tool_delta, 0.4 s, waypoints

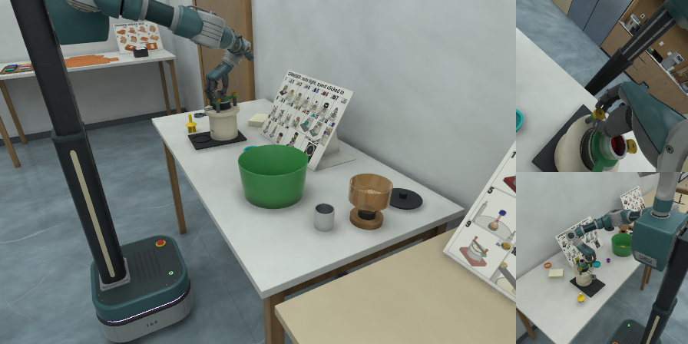R -177 394 1351, -10 99 -8, -80 -13 -58, 20, tips 15 30 124, 24 64 126, 6 65 126, -10 40 66, -21 39 59. Base. Camera 1333, -2 48 88, 100 4 0

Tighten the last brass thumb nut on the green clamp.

R501500501500490581483t502522492i498488496m499489495r500500495l501500496 B500500500
